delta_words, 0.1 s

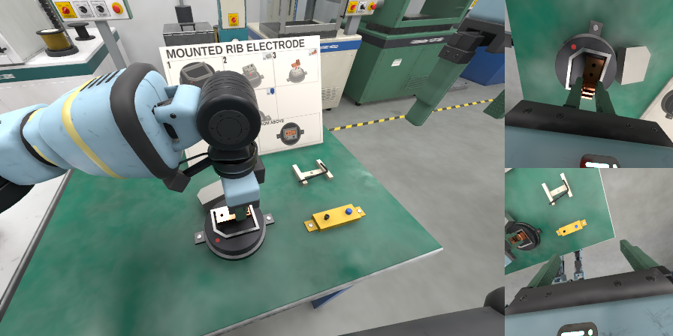R 268 126 224, 0 100 0, 99 0 15, 110. L -27 323 204, 0 100 0, -28 0 96, 24. Base. Head -8 46. Camera 392, 0 72 69, 100 0 0

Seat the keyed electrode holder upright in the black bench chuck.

R right 0 L left 16 up 23 near 3 close 24 B500500500
